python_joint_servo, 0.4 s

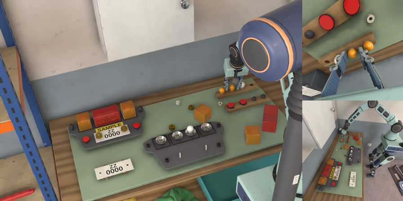R joints 18 56 13 82 -31 25 28, 693 -122 61, 33 -9 -94, 25 97 -1, 37. Torso joints 428. Base. Camera -565 561 1187, 74 -18 -64, -30 -95 -8
arm.servo_j([0.319, 0.982, 0.236, 1.435, -0.534, 0.431, 0.487])
arm.gripper.move(0.037)
torso.move(0.428)
base.move(0.000, 0.000, 0.000)

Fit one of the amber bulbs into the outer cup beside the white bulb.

arm.gripper.move(0.014)
